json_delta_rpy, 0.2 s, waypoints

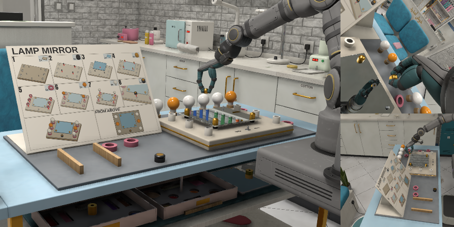R 575 35 965, 0 0 -100, 94 35 0, 9, tips 13 25 104, 20 47 105, 5 48 105. Base. Camera -549 951 1234, 80 -55 -24, -56 -83 4

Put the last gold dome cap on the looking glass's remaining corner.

{"arm": {"position": {"x": -18.8, "y": -55.6, "z": -16.2}, "rotation": {"roll": 0.0, "pitch": 0.0, "yaw": -20.0}, "grip": 0.00, "thumb": {"thumb_x": 0.5, "thumb_y": 10.3, "thumb_z": -2.8}, "index": {"index_x": -1.6, "index_y": -5.3, "index_z": -1.9}, "middle": {"middle_x": 0.0, "middle_y": -3.8, "middle_z": -1.6}}, "base": {"forward": 0.2, "left": -0.2, "turn_left": 0.0}}
